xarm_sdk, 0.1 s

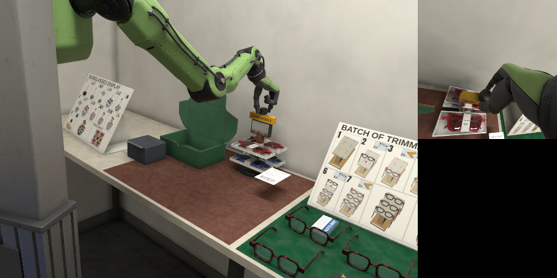R 638 -449 255, 1 0 -100, 68 -73 1, 20, tips 17 22 124, 15 70 125, 6 45 69, -10 42 62. Base. Camera -637 -585 578, 91 24 -34, 28 -96 7
arm.set_servo_cartesian([638.5, -449.1, 255.2, 179.6, -0.4, 43.2])
arm.set_gripper_position(179)
arm.move_thumb(16.5, 22.2, 124.1)
arm.move_index(15.1, 70.0, 125.3)
arm.move_middle(6.3, 44.8, 68.9)
arm.move_ring(-10.2, 41.8, 61.6)
base.move(0.0, 0.0, 0.0)

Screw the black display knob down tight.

arm.set_servo_cartesian([638.5, -449.2, 255.4, 179.6, -0.4, 43.1])
arm.set_gripper_position(128)
arm.move_thumb(-0.5, 27.3, 124.2)
arm.move_index(30.1, 64.9, 125.4)
arm.move_middle(6.3, 44.7, 68.0)
arm.move_ring(-10.1, 41.8, 60.9)
